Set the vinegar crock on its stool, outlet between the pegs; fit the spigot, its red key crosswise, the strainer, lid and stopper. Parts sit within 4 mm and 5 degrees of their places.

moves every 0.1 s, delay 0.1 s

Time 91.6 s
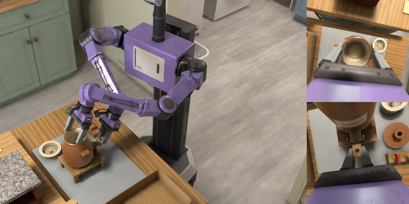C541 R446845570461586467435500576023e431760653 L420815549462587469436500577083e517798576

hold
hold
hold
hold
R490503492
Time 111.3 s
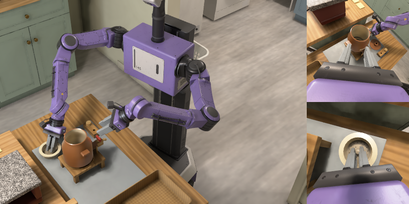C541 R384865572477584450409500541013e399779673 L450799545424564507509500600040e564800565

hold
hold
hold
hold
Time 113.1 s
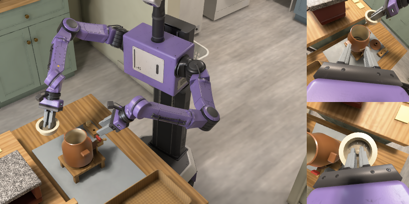C541 R389819569484584448404500529013e401762681 L450799545424564507509500600040e564800565

R553458470500490500500
R562473465500490500500
R566486463500491500500e530495465
R564496464500492500500e531499465
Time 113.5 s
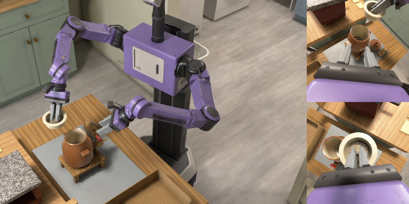C541 R402804561489584447402500519013e407757675 L450799545424564507509500600040e564800565

R554507470499494499500e525503470
R541517477499495499500
R525521486
R512519493
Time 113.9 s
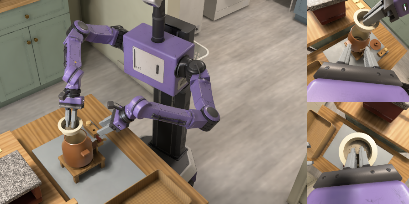C541 R419805552493584446401500512013e415758665 L450799545424564507509500600040e564800565

hold
R501507500
hold
hold
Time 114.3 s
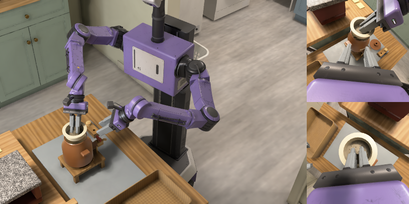C541 R422810550495584446401500510013e416759663 L450799545424564507509500600040e564800565

hold
hold
R500502501
R500506501
R500512501
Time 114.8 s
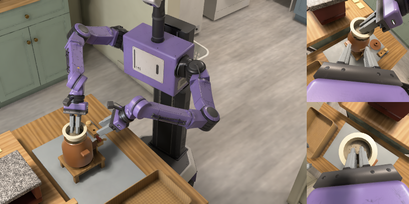C541 R422810550495584446401500510013e416760663 L450799545424564507509500600040e564800565

R500517500
R500521500
R500522500
R500519501
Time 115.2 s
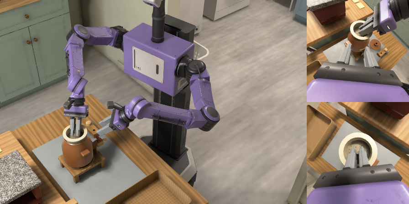C541 R422815550495584446401500510013e415761663 L450799545424564507509500600040e564800565

R500514501
R501509501
R501505501501500501515
hold
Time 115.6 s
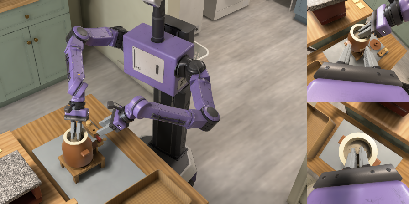C541 R422820550495584446401500510016e414763663 L450799545424564507509500600040e564800565

R500501500501500500500
hold
hold
R500500500
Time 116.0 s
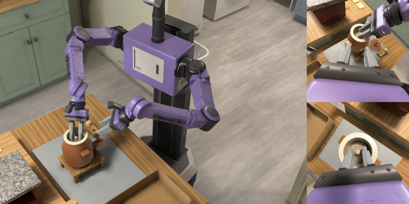C541 R422820550494584446401500510028e415763662 L450799545424564507509500600040e564800565

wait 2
R500497502 L499502503
R501493505 L498505508500499499500
R501485510 L497511517500499498500
R501477517 L495516526500498496511
R500471527 L492524537500497495500
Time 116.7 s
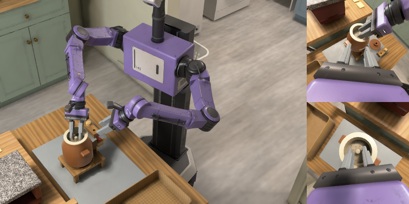C541 R423819551494584446401500510028e414762663 L450801547424565507508500600040e564800565

R498469539 L488531545499496493500
R494475552 L483538552499496492500
R490483562 L480543555499496492500
R487491569 L476546556500495492500
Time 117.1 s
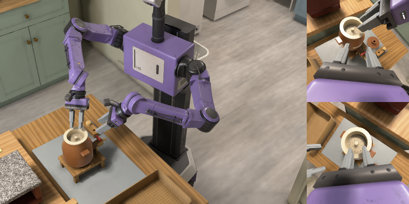C541 R422810560494584446401500510028e410756672 L447809558428569504505500600051e564802565

R485495571e476488568 L474549554500495491500e468513502
R485497572 L470550551500495491500
R485498572 L468551548500495491500
R485498573 L465552544500495491500
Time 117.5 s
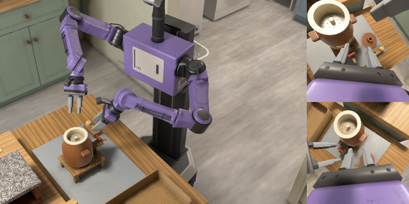C541 R418807581494584446401500510028e403751692 L439823574435576500500500600051e555805565

R485498573 L463553541500495491500
R486498570 L462552537500495492500
R487499565 L462550533500496492500
R489499557 L466544527500496493500
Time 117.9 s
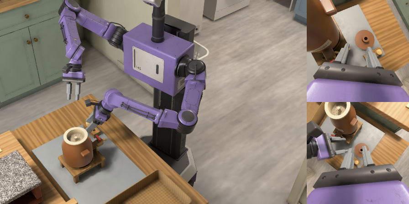C541 R413807602494584446401500510028e398754713 L428839587442581497495499600051e540808568

R491499547 L471538522500497494500
R494500535 L479528515
R496500523 L486519510500498498500
R498500513 L492511506500499499500
